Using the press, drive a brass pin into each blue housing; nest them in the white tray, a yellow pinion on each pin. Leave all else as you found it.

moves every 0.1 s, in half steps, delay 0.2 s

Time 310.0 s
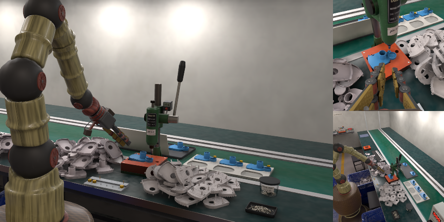C511 R461604631555570546565499424020e413484523

R486444488500500500540
R492462491500502500540
R497480494500502500540
R499490496500500500537
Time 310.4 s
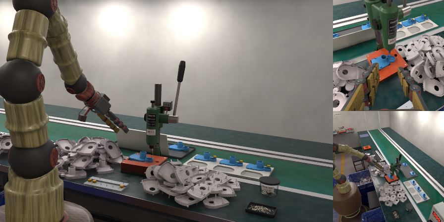C511 R457592629555570546565499424053e411480515

hold
hold
hold
hold
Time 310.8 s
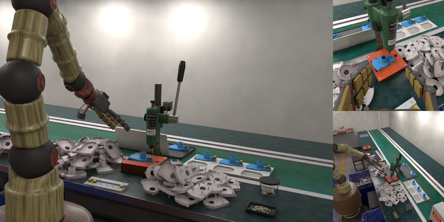C511 R457591629555570546565499424090e411480514

hold
R508510509500502500460
R516524520500504500460
R525546536499506501460
R533558548501508501500
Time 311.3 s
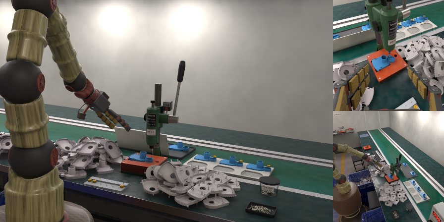C511 R458593630555570545564499423090e412481518

R536568554501508501460
R536568554503508500465
R532560549503508500500
R530550541503506500500
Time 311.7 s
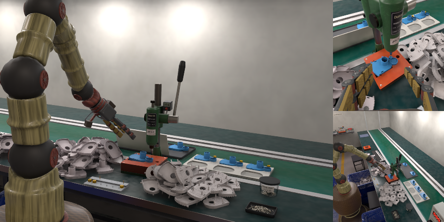C511 R465607641557571541559499419061e415488536

R522534529501504501500
R513522518
R505508509
R501500501501500499500
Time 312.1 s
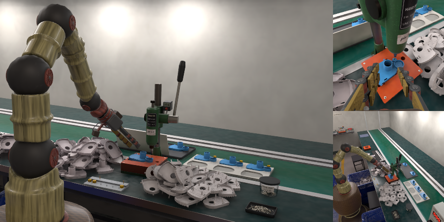C511 R470616648558571539556500417044e417493547

hold
hold
hold
R513510505e508508523
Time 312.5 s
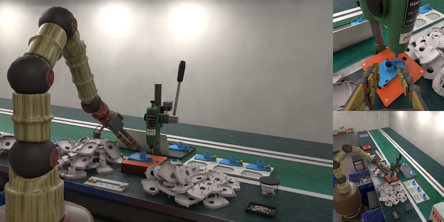C511 R470616649559571539556500417044e417494548

R524522511e513518534
R533534518e518524540
R532536520e520530542
R528528515
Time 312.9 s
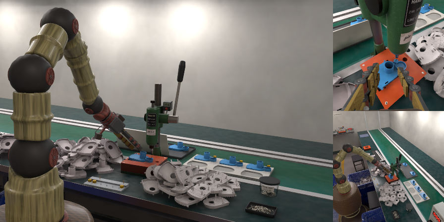C511 R474621651559571539556500417044e420497553

R519518509
R510508502
hold
hold
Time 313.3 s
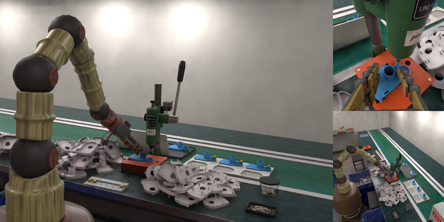C511 R478626654559571539556500417044e422500557

R501496499501500501472
hold
R501496499500500500500
hold
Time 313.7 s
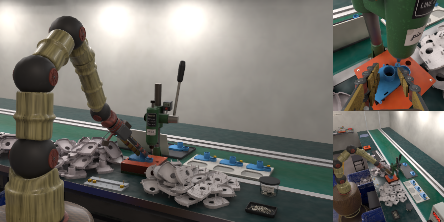C511 R478626654558571540556500417044e422500557

hold
R500498497
hold
hold
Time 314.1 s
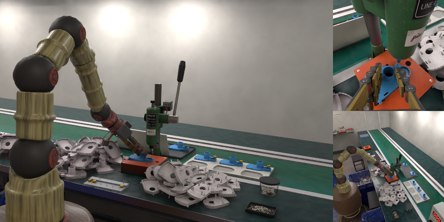C511 R479626654559571539556500417029e422500557

hold
hold
hold
hold
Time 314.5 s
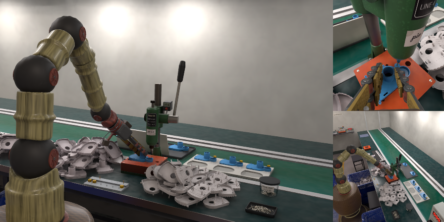C511 R479626654559571539556500417028e422500557

R496492496502500490500
R492486494505500482500
R484486480503500483500
R477488461502500493500
R470480438
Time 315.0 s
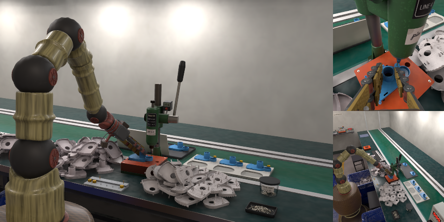C511 R477625653565565540555496417028e419502556

R462472418500498500500
R451474406500490500500
R446490403499480501500
R450514413499474501500e490488422
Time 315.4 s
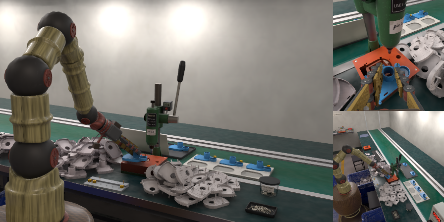C511 R469621638564564543558497419028e415496542

R456536429499474501500
R473558456500484500500
R489564483
R500554497
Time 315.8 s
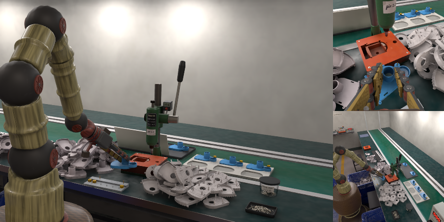C511 R460627624557564552570496429028e413497530

R501536499
R500514494
hold
R500494497500498500500
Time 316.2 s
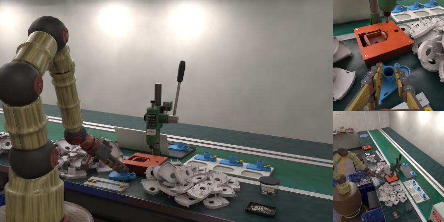C511 R460636624556564552570496429028e414502534

hold
hold
R501498499500500500510
hold
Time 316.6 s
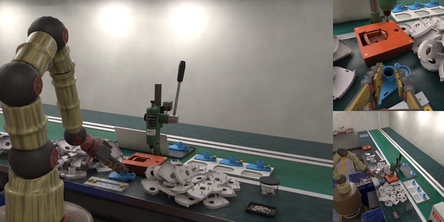C511 R460636624556564553571496429028e414502534

hold
hold
hold
hold
hold
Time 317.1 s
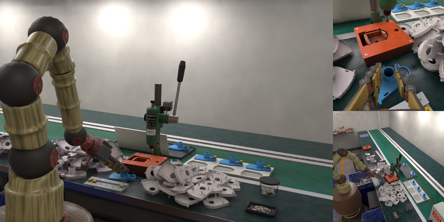C511 R460636624556564552571496429038e414502534

hold
R489480488500502500500
R480466478496504498479
R477462469483512491500
R481472468468522483500
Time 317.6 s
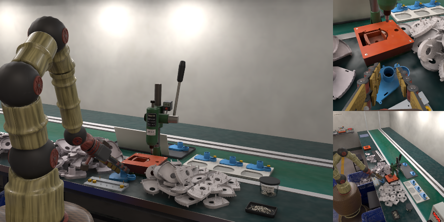C511 R459634623556564552570496429038e413499532

R486486470456528478500
R490496471447530472500
R490498474440526474500
R484492480436518478500
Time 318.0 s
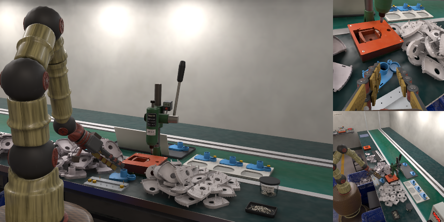C511 R455629617569566528558472423038e408495545

R470480497441500498500
R457468521451482524500
R452458539467472547500
R453458546479470560500
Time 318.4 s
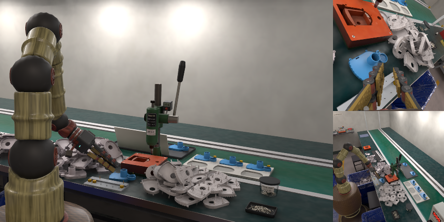C511 R449626617574567496554438443017e404496556

R454458553488472566500
R454458556493474569500
R454458545499474569500
R455460525506472568500
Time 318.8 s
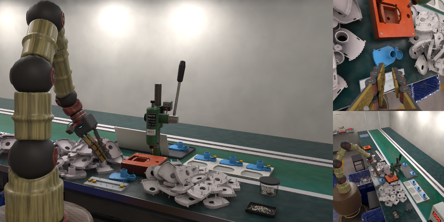C511 R440619625545589498582458461017e411487548

R471470480521474549500
R491486435537478526500e506462386
R501514404542478507500e494468375
R499542405540476499500e492484406
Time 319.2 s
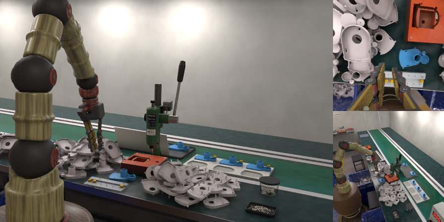C511 R433613628508599511597495476017e415481532

R493572436526474495500
R484584474510472499500
R480574499499474501500
R484552506494480503500
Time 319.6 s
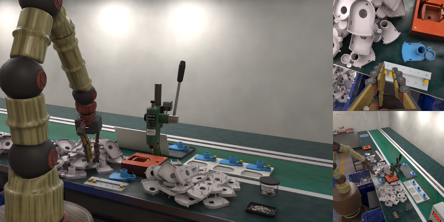C511 R432623612504594535600498492017e415481523

R490524504
R494506497499496501500
hold
hold
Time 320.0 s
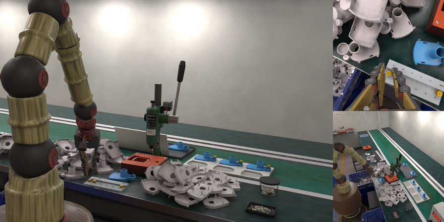C511 R429634613499595533600500504017e416484530

R501498499
R501500499
R501506499500508500500
R503514500500514500500
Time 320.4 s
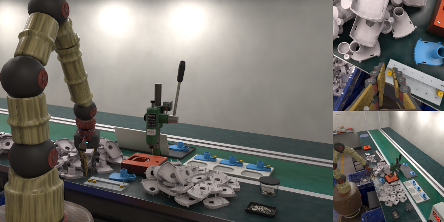C511 R429633613499595533600500504017e416484530

R500520500500512500500
R500520500500508500500
R500518497
R503514497
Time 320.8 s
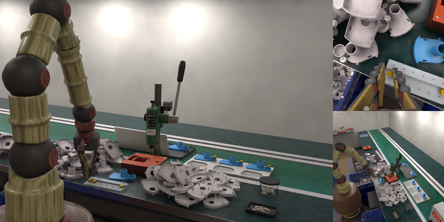C511 R429637613501595532600500497017e416485535

hold
hold
R500498497
R500498497501500501483
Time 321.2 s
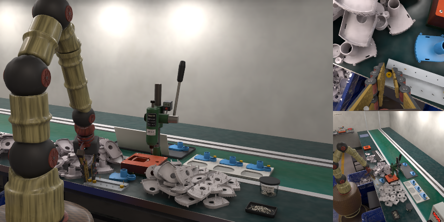C511 R429640613502595532600500496017e417486536

hold
hold
hold
hold
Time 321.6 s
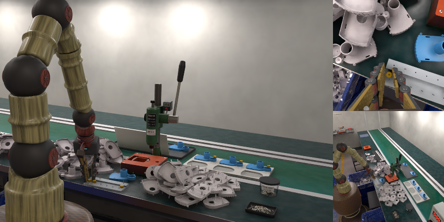C511 R429640613501594533600500496017e417487536

hold
hold
hold
hold
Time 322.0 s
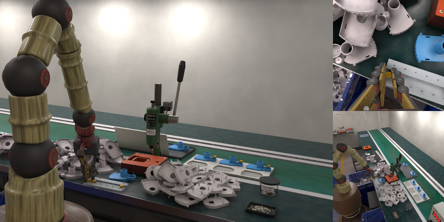C511 R429640613501595533600500496012e417487536

hold
R500474497
R507452499500504500500
R532442508499522499500
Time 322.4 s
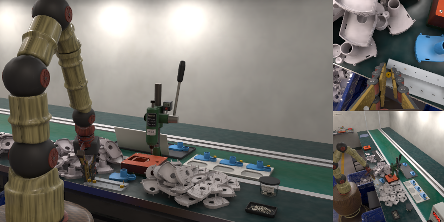C511 R429640613501595533600500496012e417486535

R563452518497542500500
R591472528497560500500
R608488531497570500500
R615498533499574499500
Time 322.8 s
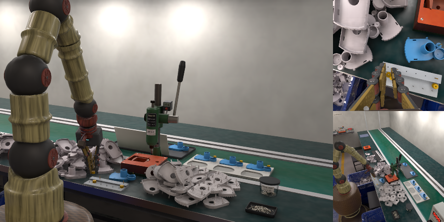C511 R439629617508595530596501471012e418481533

R616498534500574497500
R609498530502568496500
R597496528503560494500
R569504518503542494500
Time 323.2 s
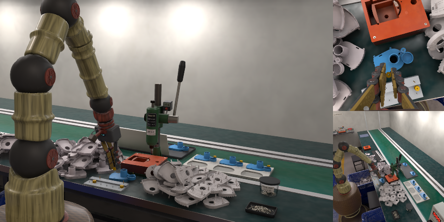C511 R459629623520595523574501433012e424486542

R542510510502526496500
R518510502
hold
hold
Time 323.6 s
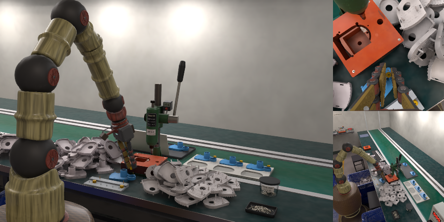C511 R472631626527595517554500416012e427489548

hold
R501504501
R503512506
R503514506
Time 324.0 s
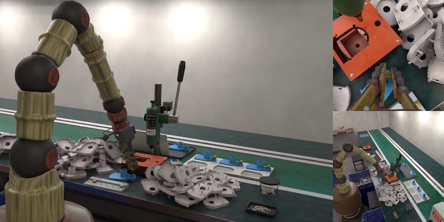C511 R472631626528595517554500416012e427490548

R501508501
R500504497
R499504496
R500504497
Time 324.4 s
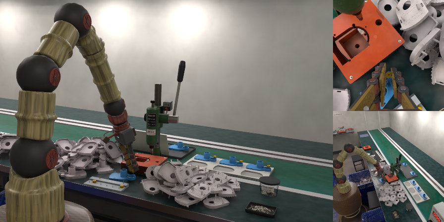C511 R472634628527595517554500416012e428491550

hold
hold
hold
R500502497
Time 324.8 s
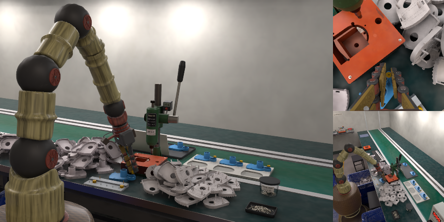C511 R472635627527595517554500416012e428491550

R500510497500502500510
R499508499500502500506
R500502500
hold
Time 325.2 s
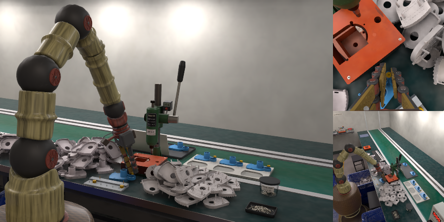C511 R472637627528595517553500415013e428492552

hold
hold
hold
hold
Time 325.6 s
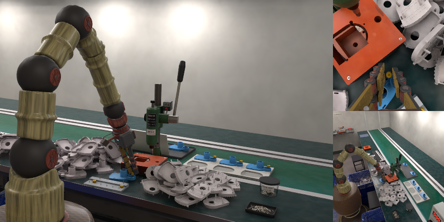C511 R472637628528595517553500415018e428492552

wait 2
R500478497
R500462494503496500527
R493458487508480503500
R485470475515464505500
R478476471521460499500
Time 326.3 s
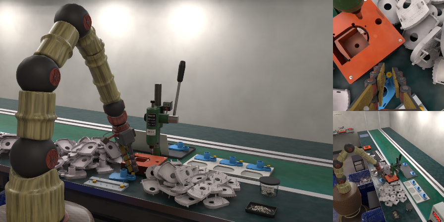C511 R472632627527594519555501417018e427489547

R471480469523462492500
R464484470523464490500
R470484476517472489500
R482488484513482491500
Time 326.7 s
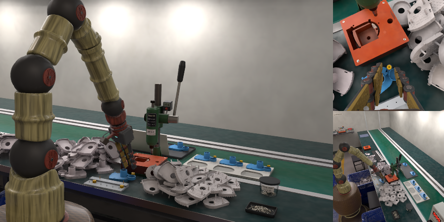C511 R466628621521589541578510438041e425483535

R488490490509488492500
R488494490506490492500
R488492490506492492500
R488492490507492490500e482520462
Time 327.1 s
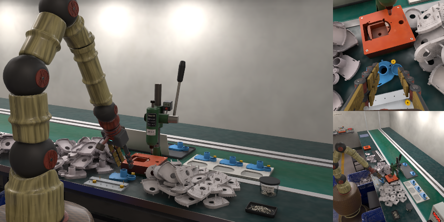C511 R463626619522584550585509447045e421484528

R488490490507492490500
R489492491506490489500
R486492491506488489500
R481494491505486487500
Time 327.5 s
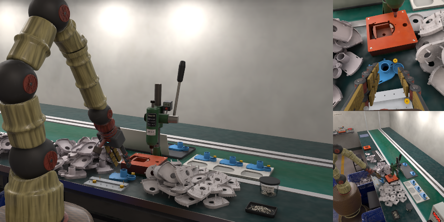C511 R461625617524580554588506452045e418487521

R483496494505488490500
R492496497
hold
hold
